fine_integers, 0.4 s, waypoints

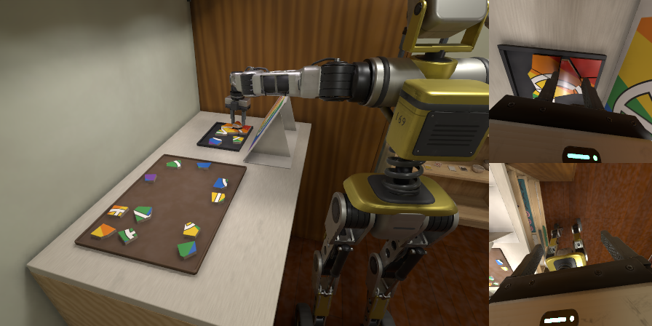R 321 -118 1258, 0 0 -100, 0 -100 0, 110. L 514 519 908, 0 0 -100, -36 -93 0, 44. Base. Camera -667 423 1441, 84 5 -54, 5 -100 0
32093,-11797,125763,-31408,37,19,11000,51354,51850,90807,30854,-5672,-2,4395,0,0,0

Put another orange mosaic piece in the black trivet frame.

32064,-11780,125774,-31406,34,27,11000,51580,51920,90495,30849,-5812,-39,3406,-6,1,0
